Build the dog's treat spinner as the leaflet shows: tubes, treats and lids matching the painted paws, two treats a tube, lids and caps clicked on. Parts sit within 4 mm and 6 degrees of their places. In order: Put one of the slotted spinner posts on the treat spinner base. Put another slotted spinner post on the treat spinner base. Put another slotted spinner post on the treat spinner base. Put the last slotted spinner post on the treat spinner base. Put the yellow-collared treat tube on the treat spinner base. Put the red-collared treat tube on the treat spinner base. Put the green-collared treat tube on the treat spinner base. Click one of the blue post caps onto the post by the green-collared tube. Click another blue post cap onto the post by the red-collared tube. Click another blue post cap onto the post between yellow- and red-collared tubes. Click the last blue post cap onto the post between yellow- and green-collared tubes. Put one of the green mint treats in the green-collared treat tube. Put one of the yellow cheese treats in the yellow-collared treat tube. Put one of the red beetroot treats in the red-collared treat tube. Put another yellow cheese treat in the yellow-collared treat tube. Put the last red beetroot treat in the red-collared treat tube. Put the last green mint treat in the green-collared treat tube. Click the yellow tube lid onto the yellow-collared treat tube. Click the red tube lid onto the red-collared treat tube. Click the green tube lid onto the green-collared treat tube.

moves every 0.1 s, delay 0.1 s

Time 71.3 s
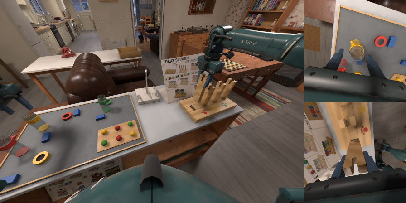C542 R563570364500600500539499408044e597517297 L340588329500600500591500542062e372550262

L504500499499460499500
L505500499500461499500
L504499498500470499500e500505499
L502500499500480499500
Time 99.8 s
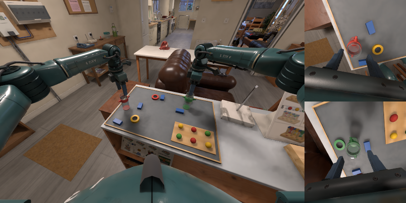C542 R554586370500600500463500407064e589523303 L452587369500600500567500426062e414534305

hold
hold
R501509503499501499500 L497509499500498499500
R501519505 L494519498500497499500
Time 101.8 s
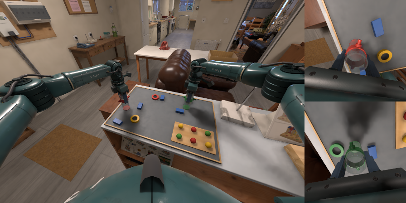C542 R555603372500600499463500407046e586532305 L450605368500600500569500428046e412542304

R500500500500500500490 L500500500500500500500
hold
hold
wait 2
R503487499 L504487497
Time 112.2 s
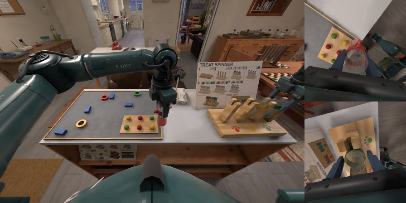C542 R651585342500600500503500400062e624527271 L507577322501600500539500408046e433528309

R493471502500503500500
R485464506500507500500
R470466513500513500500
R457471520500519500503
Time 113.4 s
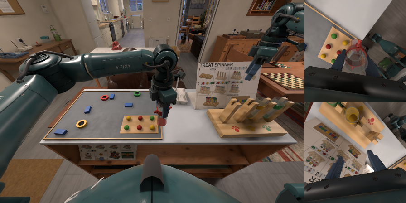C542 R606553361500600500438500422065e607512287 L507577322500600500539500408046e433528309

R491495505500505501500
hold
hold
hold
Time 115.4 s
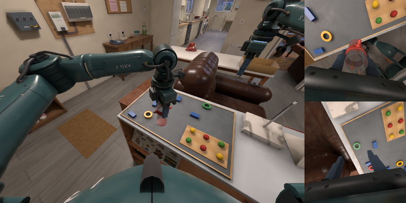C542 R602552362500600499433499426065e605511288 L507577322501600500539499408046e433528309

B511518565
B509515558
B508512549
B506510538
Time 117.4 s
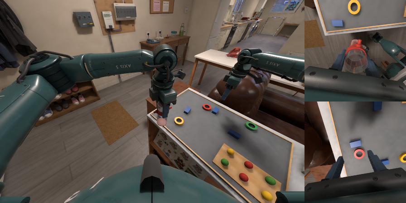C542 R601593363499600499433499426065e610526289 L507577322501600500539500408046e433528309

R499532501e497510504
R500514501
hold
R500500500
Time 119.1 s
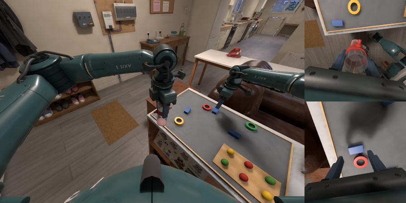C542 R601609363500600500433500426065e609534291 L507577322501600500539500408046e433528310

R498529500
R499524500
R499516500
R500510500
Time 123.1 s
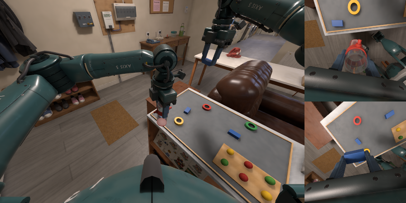C542 R563544370500600500538500408050e585507300 L507577322501600500539499408046e433528309

B488485467
B483479454
R502500499 B479474443
B476471434
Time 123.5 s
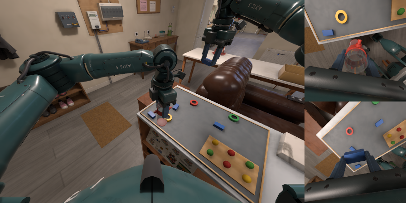C542 R563544370500600500538500408050e585507300 L507577322501600500539499408046e433528309

B474468428
B472467423
B471466421
B471466421
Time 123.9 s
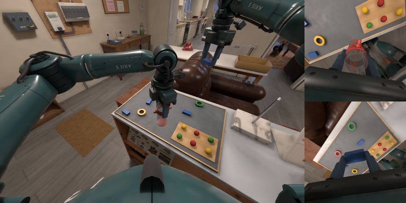C542 R563544370500600500538500408050e585507300 L507577322500600500539499408046e433528309

B472468425
B475471432
B478474440
B483478451
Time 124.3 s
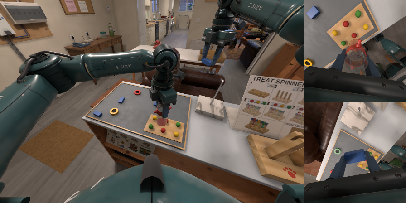C542 R563544370500600500538500408050e581507303 L506577322500600500539500408046e429528309

B487483463
B492490476
B496495489
B499497493
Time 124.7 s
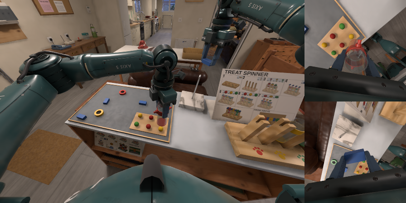C542 R563544370500600500538500408050e584507300 L506577322500600500539500408046e433528310

B500493488
B500487477
B499480467
B498475458
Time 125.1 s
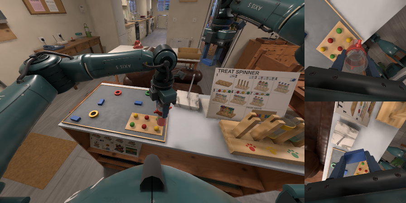C542 R563544370500600500538500408050e585507300 L507577322501600500539499408046e433528309

B498471450
B498468444
B497465440
B497463437
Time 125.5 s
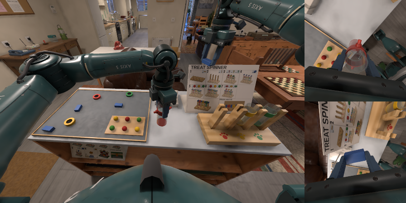C542 R563544370500600500538500408050e585507300 L507577322501600500539499408046e433528309

B496462435
B496462434
B497463435
B497465439
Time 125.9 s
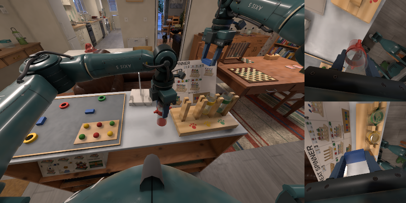C542 R563544370500600500538500408050e581507302 L507577322500600500539500408046e429528308

B497467444
B498471449
B499475456
B499480464
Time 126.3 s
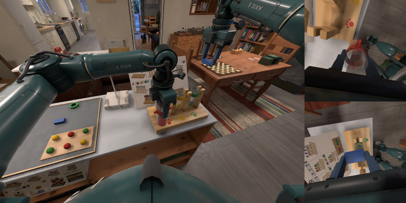C542 R563544370500600500538500408050e584507300 L506577322500600500539500408046e433528310

B499484473
B499490483
hold
hold
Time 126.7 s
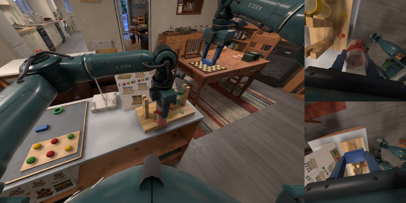C542 R563544370500600500538500408050e584507300 L506577322500600500539500408046e432528310

hold
R498510501 L496500514 B500499499
R497522502500499500500 L493500528500499500500
R493539504 L491501536
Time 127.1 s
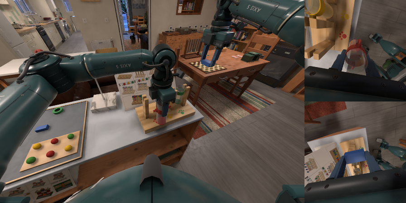C542 R562547370500600500538500408050e585508300 L506577325501600500539500408046e433528310

R489550505500498500500 L491501534501499500500
R490545504 L494500521501499500500
R493531503 L498499508
R497514501
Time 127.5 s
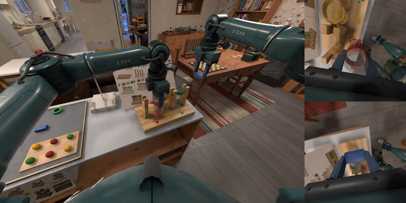C542 R559564372500600500540500408050e587515302 L502578336501600500541499409046e433529309

hold
R500500500
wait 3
R499500500 L499500500
hold
L499500500
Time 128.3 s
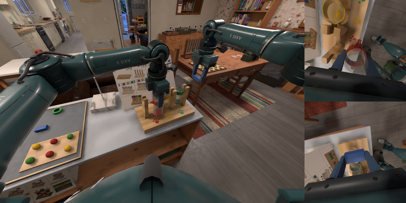C542 R558567372500600500540500408050e587517302 L502577336500600500541500409046e432529309

hold
hold
L498500504
L495500510
L491500519500499500500
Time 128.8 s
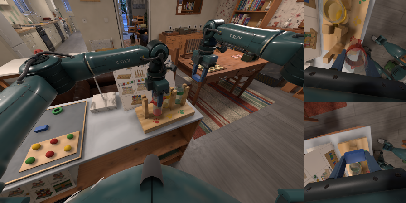C542 R558567372500600500540500408050e587517303 L501578338500600500541500409046e432529309

L488499526
L487499531500498500500
L487501530
L491505520
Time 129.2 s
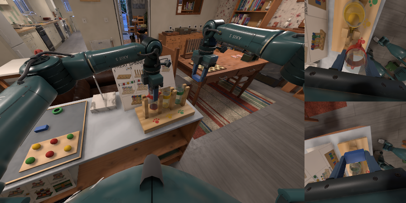C542 R558567372500600500540500408050e587517302 L496577349500600499543499410046e433529310

L496509509
R500500500 L499510502
L500510500
L500508499
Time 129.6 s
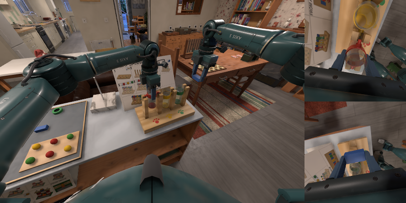C542 R558567372500600500540500408050e587517303 L494581351500600500543499410046e433531310

L500505500
L500502500
hold
hold
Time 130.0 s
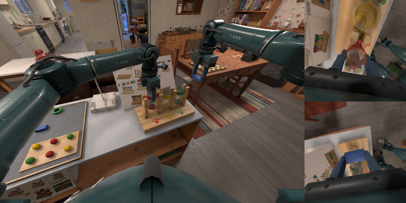C542 R558567372500600500540500408050e587517303 L494583351500600500543499410046e432532310

hold
L500502500
L500505500
L500509500
L500511500
L500511500
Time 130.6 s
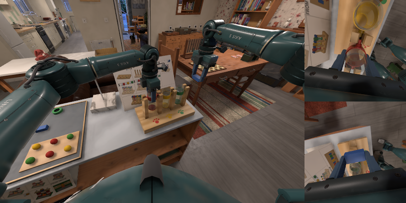C542 R558567372500600500540500408050e587517303 L494585351500600500543500410046e432533310

L500508500500499500516
hold
hold
hold
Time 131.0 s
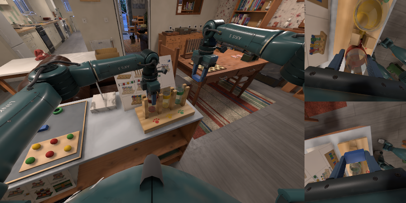C542 R558567372500600500540500408050e587517303 L494588351500600500543500410062e432535310

hold
hold
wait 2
L500499500
L500493500
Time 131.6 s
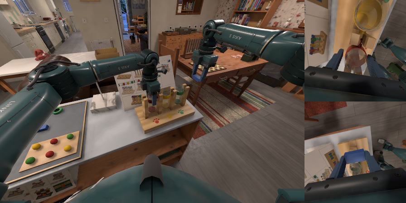C542 R558567372500600500540500408050e587517303 L494588351500600500543500410062e432534310

L499485500
L499472500
R497500501 L497463500
R485500503500499500500 L488465498500497500500
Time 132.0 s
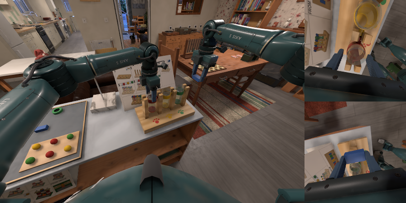C542 R558567372500600500540500408050e587517303 L494578351500600500544500410062e432529310

R472500506500498500500 L475476496500493500503
R464500507 L458492494500488500500
R465499507500499500500 L446504492500485500500
R478499505501499500500 L439512490499483500500
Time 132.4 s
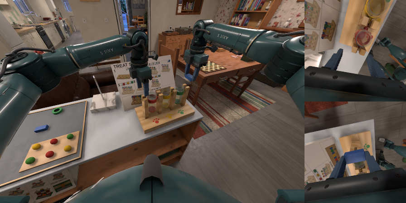C542 R545567375500600499542499409050e576518306 L479573349501600500557500418065e418527306

R492500502 L437514490499482501500
L437515490499482501500
L437515490500482500500
L436515490500482500500
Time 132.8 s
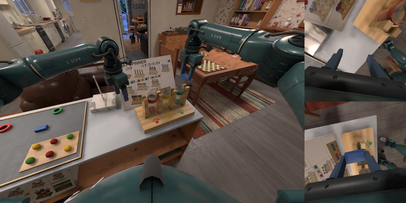C542 R543567375500600500543500410050e575518307 L456578345500600500574500432065e401530299

L436516490499482500500
L437516491499482501500e464503464
L437515491499482501500
L436514491500482500500
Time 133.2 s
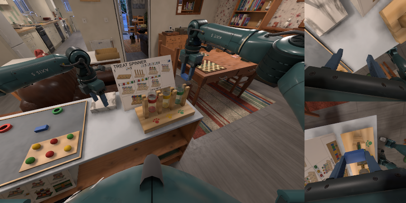C542 R543567375500600500543500410050e575518307 L426585339500600500590500457065e380533280

L436515491500482500500
L436516491500482500500
L437515491500482501500
L437515491500482501500
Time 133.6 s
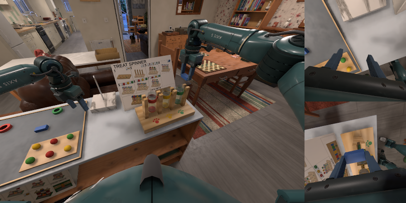C542 R543566375500600500543500410050e575518307 L400591335500600500598500481065e372536265

L436515491500482500500
L436515490500482500500
L436515491500482500500
L436515491500482500500
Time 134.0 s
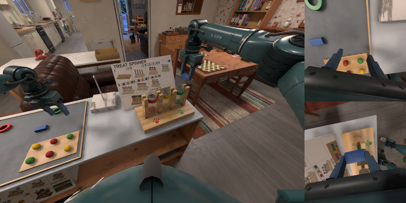C542 R543566375500600500543500410050e575518307 L373598330500600500600500507065e368538256

L437515491500483501500
L439515491500483501500
L444514492500484501500e500500502
L457510494500488500500
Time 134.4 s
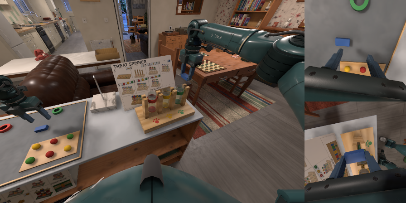C542 R543566375500600500543500410050e575518307 L348604325500600499595500531065e367539254

L473506497501493500500
L488504498500496501500
L496501500
hold
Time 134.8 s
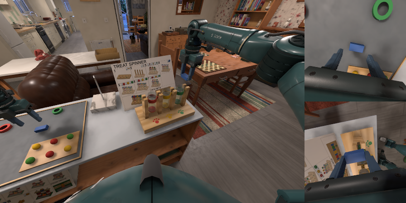C542 R543567375500600500543500410050e575518307 L341605324500600500592500538065e368539255

hold
L502506500
L503513499
L504524499500499499500
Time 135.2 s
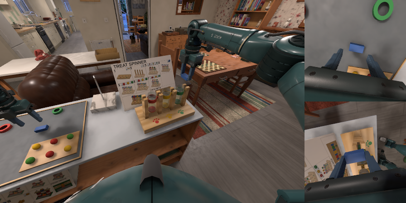C542 R543567375500600500543500410050e575518307 L342608324499600500592501538065e368540255

L505530499
L504530499
L502524499501499500500
L500517500
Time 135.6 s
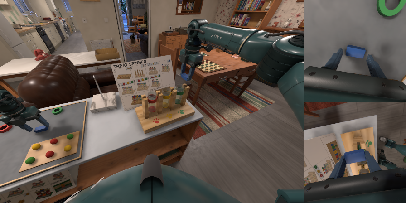C542 R543567375500600500543500410050e575518307 L343619324500600500592500539065e368543257

L500511500
hold
hold
L500501500500500500460
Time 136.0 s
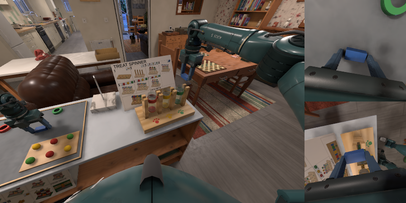C542 R543567375500600500543500410050e575518307 L343622324500600500592500540065e369543257

L500501500500500500460
L501501500500500500460
L501501500500500500460
L500501500500500500490
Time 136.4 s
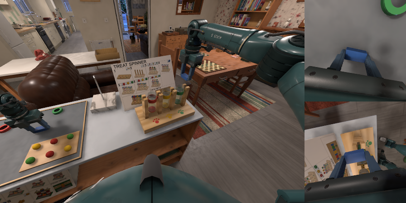C542 R543567375500600500543500410050e575518307 L343622324500600501592500540050e368543257

L500501500500500500490
L500501500500500499490
hold
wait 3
R501502499500500502500
